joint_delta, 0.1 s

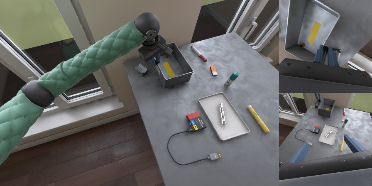R joints -19 73 40 120 -69 66 -44, 609 -518 246, 53 62 -58, 83 -51 22, 110. L joints 72 15 -59 83 62 -98 106, 904 -58 109, 19 -14 -97, -74 64 -23, 15. Torso joints 548. Camera 441 -153 604, 48 21 -85, 30 -95 -6

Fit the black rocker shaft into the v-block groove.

R500500498499500499498500 L462544513562472531557485 T502
